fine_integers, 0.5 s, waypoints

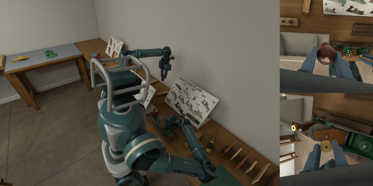R 383 57 958, -12 70 -70, 49 -57 -66, 27. L 497 315 1211, 0 0 -100, -2 -100 0, 38. Base. Camera -92 -459 1826, 33 69 -65, 90 -43 0
38255,5747,95795,-22569,-6616,-1094,2672,49681,31543,121094,-31405,281,-9,3795,0,0,0

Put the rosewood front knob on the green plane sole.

38038,7037,94505,-22529,-6685,-1211,1902,49671,31551,121098,-31406,281,-7,3054,6,9,0
